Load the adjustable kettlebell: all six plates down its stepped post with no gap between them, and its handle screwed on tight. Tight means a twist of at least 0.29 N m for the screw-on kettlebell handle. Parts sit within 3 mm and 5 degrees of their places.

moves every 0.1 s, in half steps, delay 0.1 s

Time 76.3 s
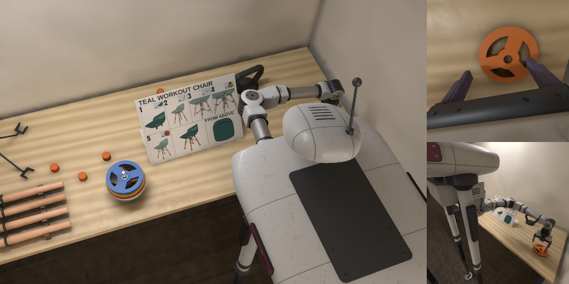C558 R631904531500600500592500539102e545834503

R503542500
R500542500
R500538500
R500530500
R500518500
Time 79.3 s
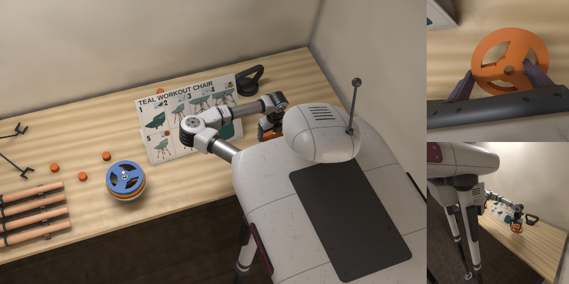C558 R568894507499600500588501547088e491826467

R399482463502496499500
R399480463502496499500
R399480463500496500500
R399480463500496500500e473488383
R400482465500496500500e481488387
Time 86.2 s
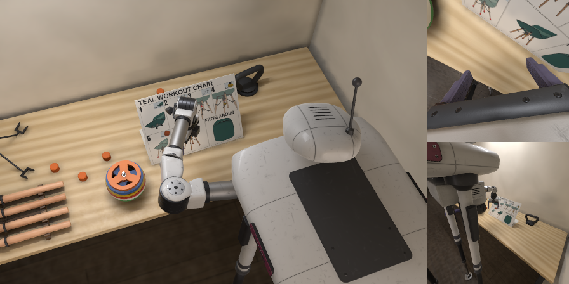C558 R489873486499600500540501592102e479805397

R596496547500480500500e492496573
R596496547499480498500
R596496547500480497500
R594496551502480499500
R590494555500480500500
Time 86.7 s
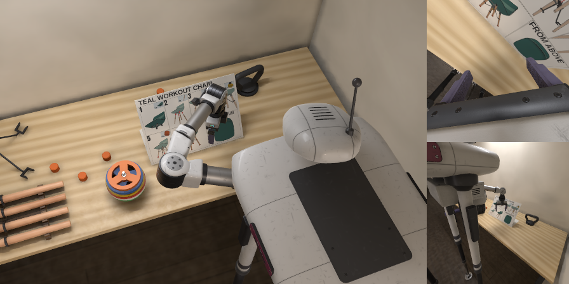C558 R515871499500600499522501598102e477802418

R586494563500480500500
R582496570502478499500
R574496576502478499500
R565494584502478499500
R555494590502478499500e543508598
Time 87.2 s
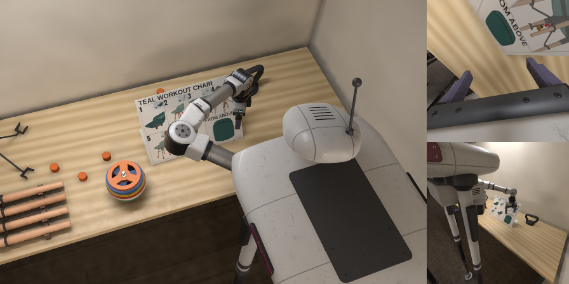C558 R537870517500600499502501600102e483800446

R547494594500478500500
R537496598501478502500
R528494603503478500500
R519494605503478500500
R512494606503480500500
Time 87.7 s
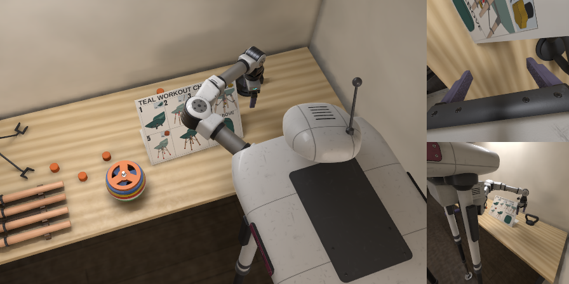C558 R549869543500600499481501598102e496801471

R508496607503480500500
R505496607502480499500
R505496607501482502500
R506498608501482502500
R504514597503482500500
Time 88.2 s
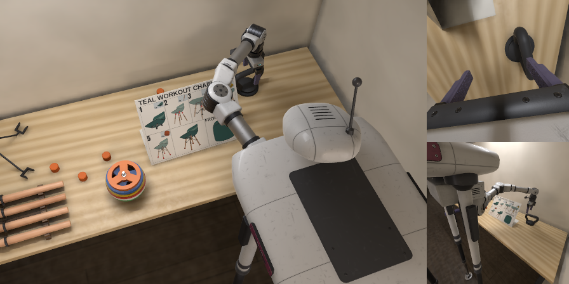C558 R552868572500600499462501593102e515805490

R502540575503484500500
R499550548503488500500
R497544524501494502500
R497528508501498502500
R498512501
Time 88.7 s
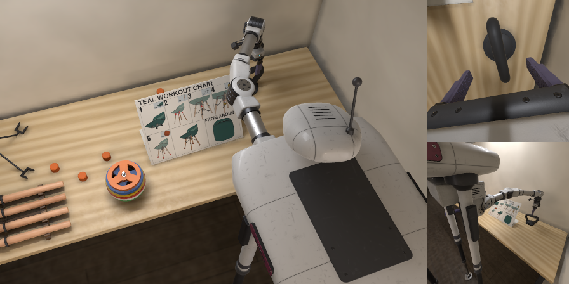C558 R553877589500600499451501587102e534813501

R497504500
hold
hold
hold
R497496503
R497494503503498500500
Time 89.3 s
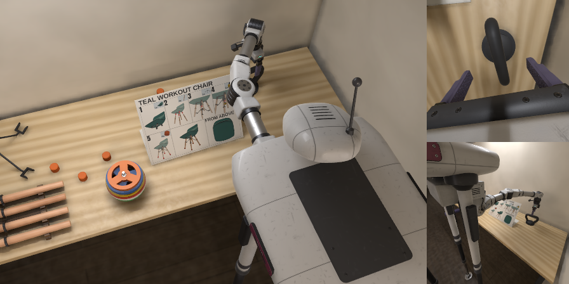C558 R553878589500600499451500587102e534814501

R498496501
hold
hold
R502502499497502500500
hold
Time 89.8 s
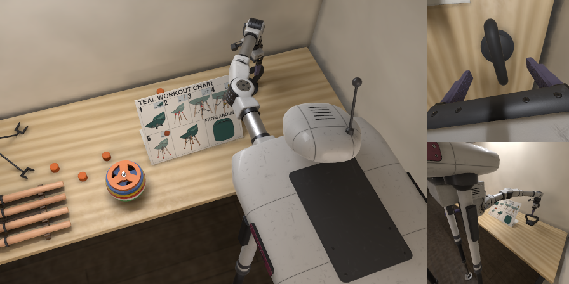C558 R553878589500600501450499587102e533814500

hold
R500500500
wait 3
R498498501
R498498501502500499500
hold
hold
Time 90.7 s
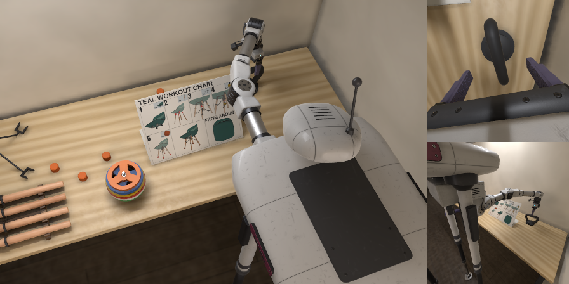C558 R553878589500600500451500587102e534814501

hold
hold
R503502500500500503500
hold
R500500500
hold
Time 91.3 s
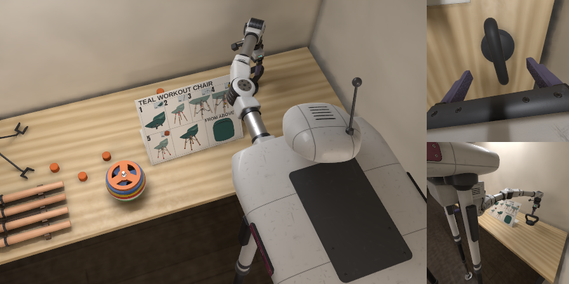C558 R553878589499600500451500587102e534814501

hold
hold
R500500500500500497500
hold
hold
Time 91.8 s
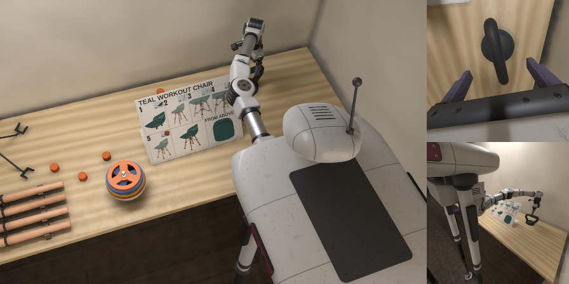C558 R553878589500600500451500587102e534814501

R500500500
hold
R500504500500500500460
R501520502500498500460
R503540503498496501460
R500560503500498503460
R498568501501500502471
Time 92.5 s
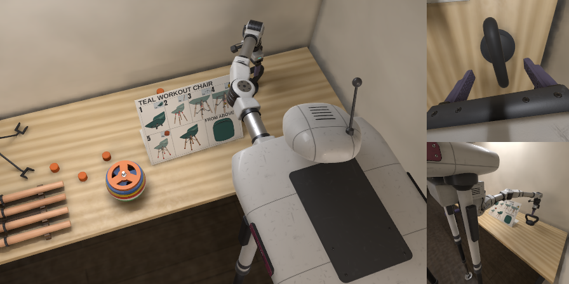C558 R553882589500600500449500586085e535816501

R500560500
R501542502
R501520502
hold
R499500498
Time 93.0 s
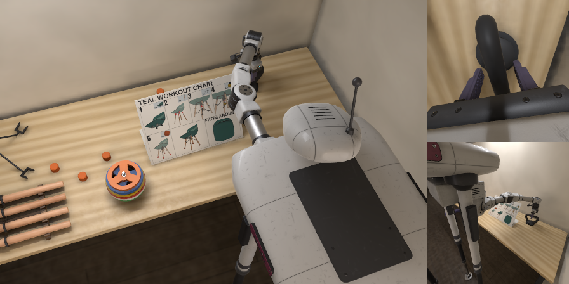C558 R553895590500600500449500586056e536823502

hold
R500500500
hold
hold
hold
R500500500500500500460
R500500500500500500460
R500500500500500500460
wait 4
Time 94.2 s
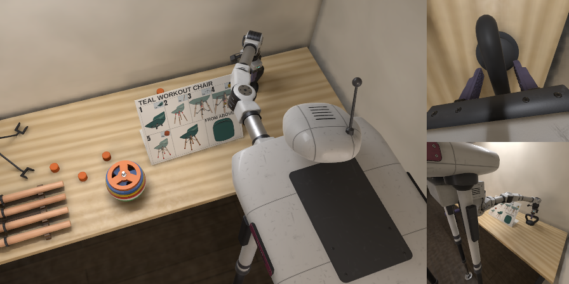C558 R553895589500600500449500586056e536823502

R500500500500500500460
R500500500500500500469
hold
R500492500
R500478500499500498500
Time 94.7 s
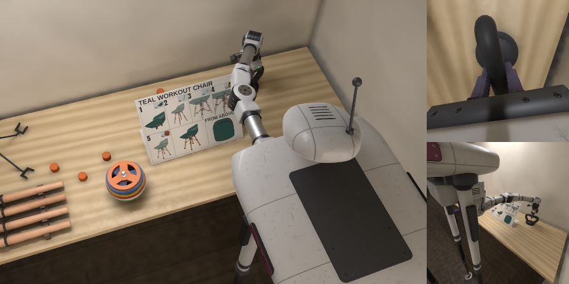C558 R553895589500600500449500586027e536823502

R500450500
R500420500
R503398495
R508390482500502500500
R517396464500506500500
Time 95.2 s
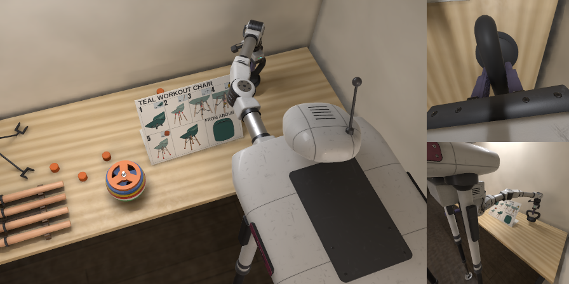C558 R553878589500600500449500586027e534815501

R527408445500510500500
R533418431500514500500
R537424423499516498500
R537426420499514498500
R533428419499514498500
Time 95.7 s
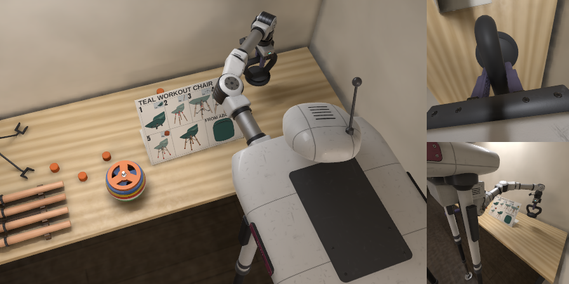C558 R561855572500600500460500591027e522800493

R522432412499516498500e458462457
R505436408498514501500
R484446408498512501500
R463458408499510498500
R440476412
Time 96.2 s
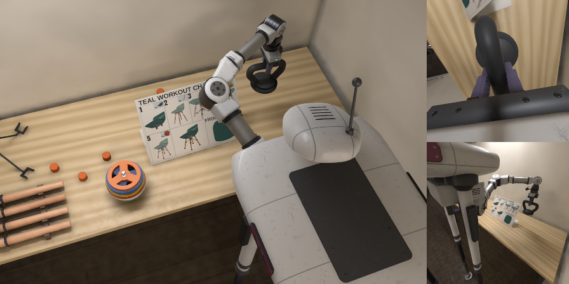C558 R562839549499600500471500596027e510788479

R422490422499502498500
R413500433
R408506437e441512416
R406508441e445520415
R405510442
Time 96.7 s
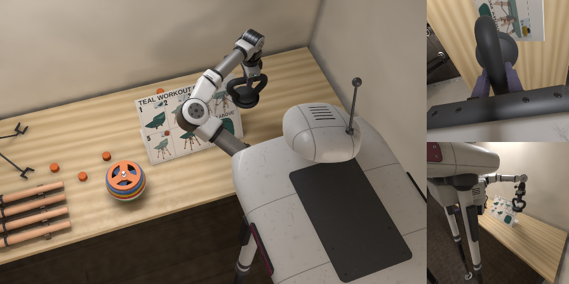C558 R541838529500600500473500596027e492787457

R405510442498498501500
R406508441
R406508441
R406508441
R406508441500498500500e479526415
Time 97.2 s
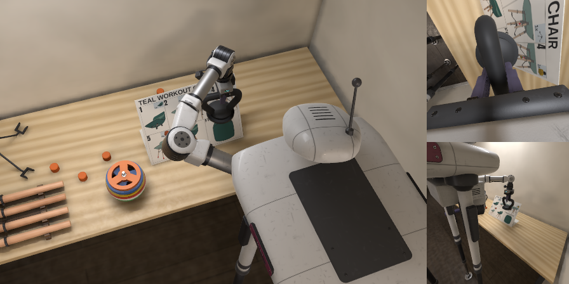C558 R515842513500600500472500596027e482791432

R406508441
R406510441
R405510442
R406508441500498500500
R408508442
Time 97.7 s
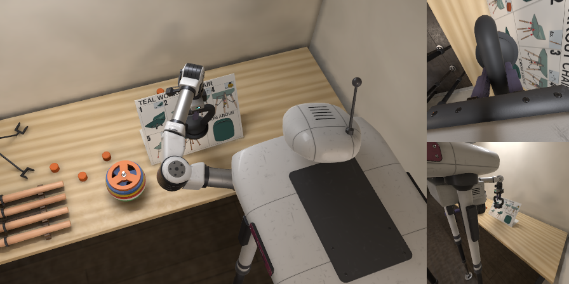C558 R490845497500600500472500596027e478798410

R406508441498498501500
R406508441
R406508441500498500500
R408508442e506522458
R408508442
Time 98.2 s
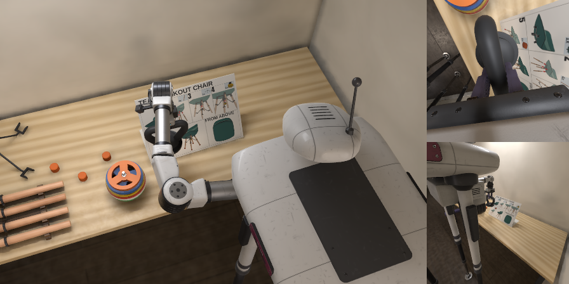C558 R464849481501600500470500595027e480802394

R406508441498498501500
R406508441
R408506442
R409506444
R416506449501498502500
